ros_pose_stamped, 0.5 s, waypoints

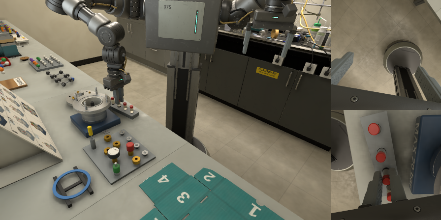R 440 -194 53, 0 0 -100, 94 -34 0, 14. L 424 345 323, 0 0 -100, 0 -100 0, 110. Base. Camera 1168 205 517, -82 -21 -53, -26 96 3
right_pose: {position: {x: 0.4405, y: -0.1945, z: 0.0528}, orientation: {x: -0.819, y: -0.574, z: -0.001, w: 0.001}}
right_gripper: {position: 0.0142}
left_pose: {position: {x: 0.4242, y: 0.3452, z: 0.3233}, orientation: {x: 1.000, y: 0.000, z: 0.000, w: 0.000}}
left_gripper: {position: 0.1100}
base: {forward: 0.0000, left: 0.0000, turn_left: 0.000}

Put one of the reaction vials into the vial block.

right_pose: {position: {x: 0.4639, y: -0.2079, z: 0.1660}, orientation: {x: -0.788, y: -0.616, z: 0.001, w: 0.000}}
right_gripper: {position: 0.0113}
left_pose: {position: {x: 0.4240, y: 0.3452, z: 0.3234}, orientation: {x: 1.000, y: 0.000, z: 0.000, w: 0.000}}
base: {forward: -0.0001, left: 0.0000, turn_left: 0.000}
